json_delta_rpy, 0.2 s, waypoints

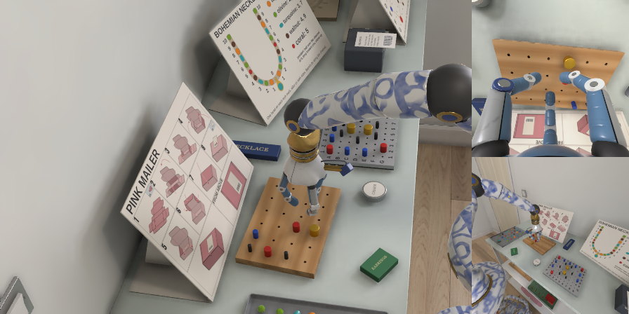R 515 -127 900, -1 -2 -100, 74 67 -1, 35, tips 0 -25 146, 22 13 147, -22 13 147. Camera 641 924 2017, 1 -74 -67, -99 7 -10

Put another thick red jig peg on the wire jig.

{"arm": {"position": {"x": 22.6, "y": 20.4, "z": -11.1}, "rotation": {"roll": 0.2, "pitch": -0.4, "yaw": 0.1}, "thumb": {"thumb_x": 0.0, "thumb_y": 0.4, "thumb_z": 0.0}, "index": {"index_x": 0.3, "index_y": 0.1, "index_z": 0.1}, "middle": {"middle_x": -0.1, "middle_y": 0.1, "middle_z": 0.0}}}
